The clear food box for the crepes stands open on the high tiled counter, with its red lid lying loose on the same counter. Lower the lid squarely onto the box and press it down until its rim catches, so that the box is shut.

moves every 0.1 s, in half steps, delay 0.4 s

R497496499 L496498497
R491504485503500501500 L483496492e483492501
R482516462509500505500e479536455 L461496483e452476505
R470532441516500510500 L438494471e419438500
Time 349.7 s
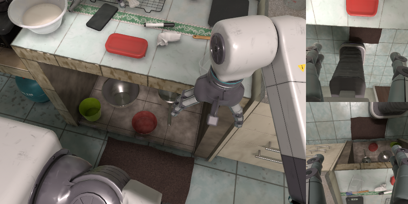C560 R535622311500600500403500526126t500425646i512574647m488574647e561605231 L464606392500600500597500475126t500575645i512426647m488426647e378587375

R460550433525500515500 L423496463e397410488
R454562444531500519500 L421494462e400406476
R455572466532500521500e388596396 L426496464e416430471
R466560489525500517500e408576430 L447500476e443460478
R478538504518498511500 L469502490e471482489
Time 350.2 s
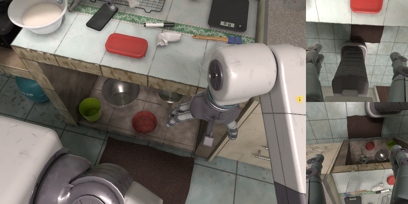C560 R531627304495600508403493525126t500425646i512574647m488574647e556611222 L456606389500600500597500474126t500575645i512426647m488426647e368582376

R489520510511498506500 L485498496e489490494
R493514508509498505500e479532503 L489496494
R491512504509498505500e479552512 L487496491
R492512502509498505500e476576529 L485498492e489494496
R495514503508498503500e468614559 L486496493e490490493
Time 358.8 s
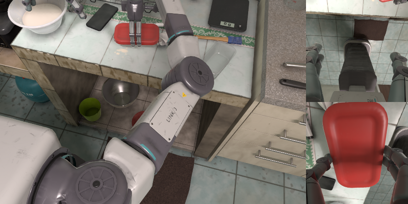C560 R491662418500600500501500400091t500446646i512554647m488554647e526620331 L439606381500600500597500475126t500575645i512426647m488426647e345563369

R577500480500472500500
R562504482500478500500
R554506484499484498500
R538504487499490498500
R516500492
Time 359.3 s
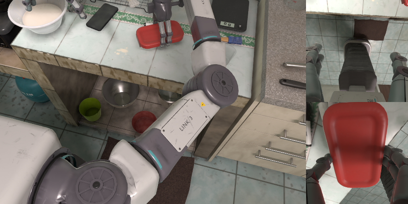C560 R513658412500600500533500406091t500446646i512554647m488554647e537617323 L439606381500600500597500475126t500575645i512426647m488426647e345563369

R501496497500498500500
hold
R497496499
hold
hold
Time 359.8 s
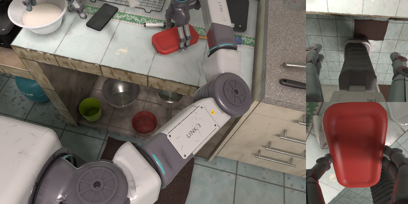C560 R525660409500600500545500411091t500446646i512554647m488554647e543617318 L439606381500600500597500475126t500575645i512426647m488426647e345563369

hold
hold
R495496498
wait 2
R499496498
R503496496
R519496493502496499500
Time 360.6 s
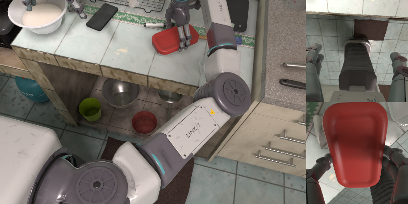C560 R525659409500600500545500411091t500446646i512554647m488554647e542617318 L439606381500600500597500475126t500575645i512426647m488426647e345563369

R539496489501490497500
R560496481500482496500e513500485
R571498478499476494500
R581502475499472494500
R586504476498468492500
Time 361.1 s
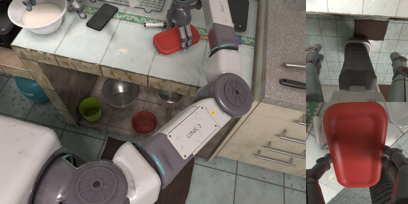C560 R527659409500600500547500412091t500446646i512554647m488554647e543617317 L439606381500600500597500475126t500575645i512426647m488426647e345563369

R580504478498468492500
R576506478498472492500
R561508480499478494500
R554510484500482496500
R541512488500488496500
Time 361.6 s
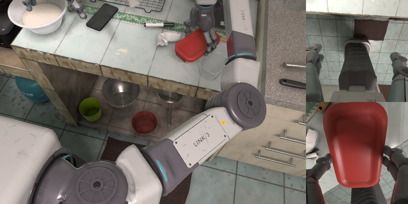C560 R547660403506600500566496425091t500446646i512554647m488554647e549616310 L439606381500600500597500475126t500575645i512426647m488426647e345563369

R529514491501492497500
R515516493
R507516497
R501510502
R503506507
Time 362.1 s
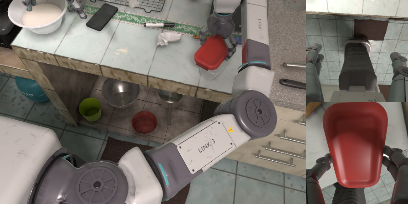C560 R562664399510599501578492437091t500446646i512554647m488554647e553615305 L439606381500600500597500475126t500575645i512426647m488426647e345563369

R504504509
R506502508498500501500
R504504505493500503500
R501506502490500507500
R501506497
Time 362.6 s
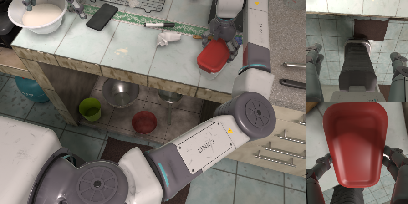C560 R565668400510599501578493438091t500446646i512554647m488554647e552616305 L439606381500600500597500475126t500575645i512426647m488426647e345563369

R503502492496500502500
R508498488498500501500
R508498489501500502500
R506500493505500506500
R502502495507500510500
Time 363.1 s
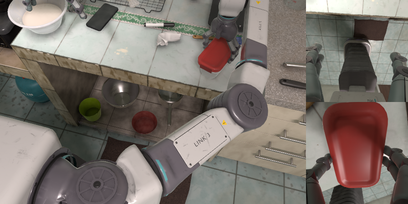C560 R566670401507600496579492439091t500446646i512554647m488554647e549616310 L439606381500600500597500475126t500575645i512426647m488426647e345563369

R498504496509500509500
R498504496507500506500
R498504496
R497502499501500502500
hold
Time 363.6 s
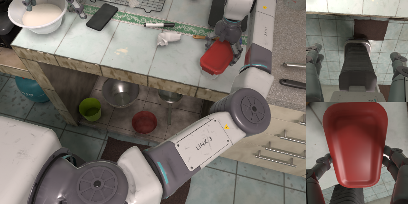C560 R568671399501600498579498439091t500446646i512554647m488554647e551616307 L439606381500600500597500475126t500575645i512426647m488426647e345563369

hold
hold
R499504498
R498510496
R496514497
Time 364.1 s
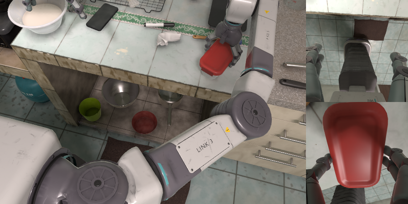C560 R568673399499600501579501439091t500446646i512554647m488554647e551618306 L439606381500600500597500475126t500575645i512426647m488426647e344563369

R498516496 L497498499
R499516498
R499516498
hold
hold
R498506496
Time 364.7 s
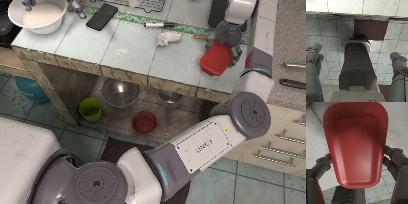C560 R568673399499600501579501439091t500446646i512554647m488554647e551618306 L439606381500600500597500475126t500575645i512426647m488426647e345563369

R498494496
R498484496
R498476496
R496474497
R496480497
R496488497
